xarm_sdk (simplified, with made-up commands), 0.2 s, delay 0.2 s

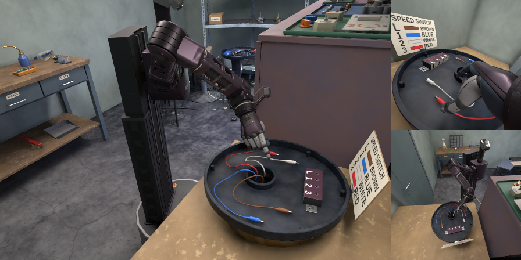R 434 -452 118, 47 -16 -87, -7 -99 14, 48, tips 13 -2 104, 13 80 105, 5 37 62, -8 34 55, -18 33 50. Base. Camera 351 -1117 575, -16 85 -51, 99 14 -7
arm.set_servo_cartesian([434.2, -452.5, 117.7, 170.9, -28.6, 0.3])
arm.set_gripper_position(502)
arm.move_thumb(12.9, -1.7, 104.0)
arm.move_index(13.0, 80.3, 105.0)
arm.move_middle(5.2, 36.7, 62.3)
arm.move_ring(-8.5, 33.5, 55.5)
arm.move_little(-18.0, 32.9, 50.3)
base.move(0.0, 0.0, 0.0)

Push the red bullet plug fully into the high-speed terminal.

arm.set_servo_cartesian([436.5, -449.3, 114.1, 172.1, -28.9, -2.1])
arm.set_gripper_position(311)
arm.move_thumb(13.2, 11.5, 90.4)
arm.move_index(13.1, 66.4, 91.2)
arm.move_middle(5.2, 36.7, 62.4)
arm.move_ring(-8.6, 33.5, 55.5)
arm.move_little(-17.8, 32.9, 50.4)
base.move(0.0, 0.1, 0.0)
